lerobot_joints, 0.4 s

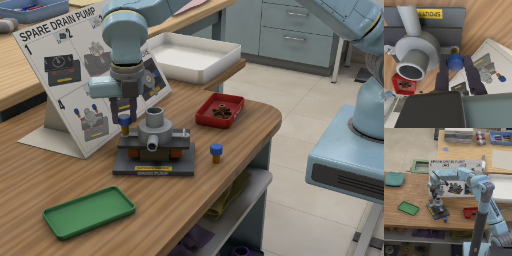R joints -30 48 24 75 -40 72 -95, 508 421 106, 0 -1 -100, 75 66 0, 25. Torso joints 506. Camera -48 1151 547, 43 -78 -46, -87 -49 1
{"j1.pos": -30.4, "j2.pos": 47.9, "j3.pos": 23.6, "j4.pos": 75.2, "j5.pos": -40.1, "j6.pos": 72.0, "j7.pos": -94.7, "grip.pos": 35, "t1.pos": 506.5}

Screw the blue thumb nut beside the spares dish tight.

{"j1.pos": -37.2, "j2.pos": 47.1, "j3.pos": 13.1, "j4.pos": 73.9, "j5.pos": -31.0, "j6.pos": 70.8, "j7.pos": -50.1, "grip.pos": 0, "t1.pos": 506.4}
